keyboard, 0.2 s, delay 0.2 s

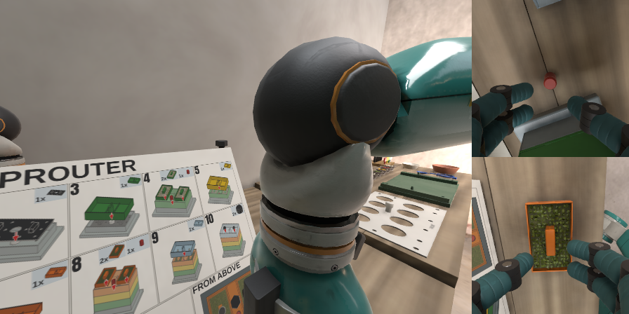R 48 226 98, 0 100 0, 53 -1 -85, 31, tips 0 -25 146, 12 23 147, -12 23 147. L -410 232 262, 0 100 0, -22 0 98, 31, tips 0 25 145, 12 -24 147, -12 -23 147. Base. Camera 312, 0 20 98, 100 0 0

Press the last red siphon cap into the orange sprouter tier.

L> a1 f13
